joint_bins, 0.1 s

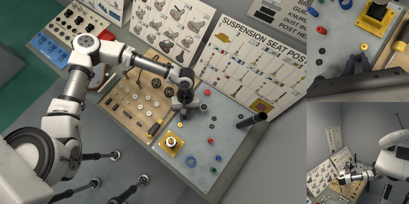R joints -39 85 107 109 -107 -67 -103, 601 -191 23, -35 -30 -89, -65 76 -1, 19. Torso joints 667. Base. Camera 423 -232 790, 19 26 -95, 60 -80 -9

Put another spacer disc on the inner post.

125 132 124 135 125 128 122 1 132 128 128 128
